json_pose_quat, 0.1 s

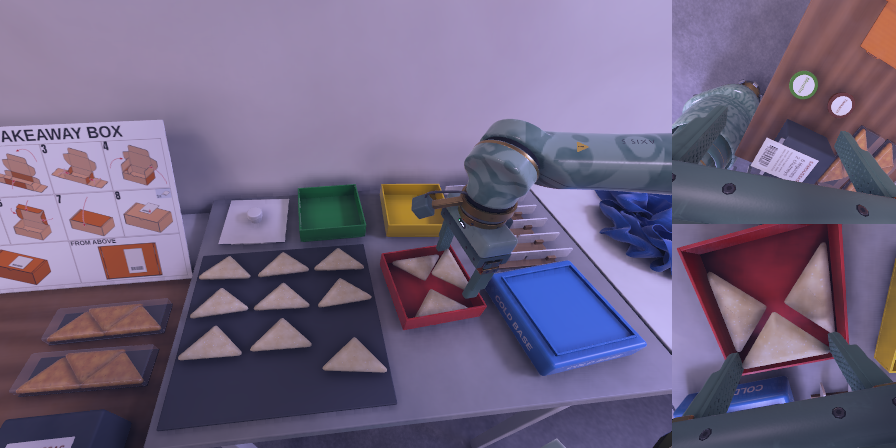R 398 -323 62, -1 0 -100, 99 -16 -1, 87. L 285 429 155, -1 -1 -100, 100 0 -1, 110. Base. Head -21 46. Camera 187 -28 471, 66 -25 -71, -35 -94 0
{"right": {"position": [0.398, -0.323, 0.062], "rotation": [0.003, -0.763, -0.647, 0.001], "gripper": 0.087}, "left": {"position": [0.285, 0.429, 0.155], "rotation": [0.001, -0.708, -0.706, 0.005], "gripper": 0.110}, "base": [0.000, 0.000, 0.000], "head": [-0.358, 0.795]}

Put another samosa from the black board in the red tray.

{"right": {"position": [0.397, -0.332, 0.048], "rotation": [0.000, -0.764, -0.646, 0.001], "gripper": 0.084}, "head": [-0.355, 0.795]}
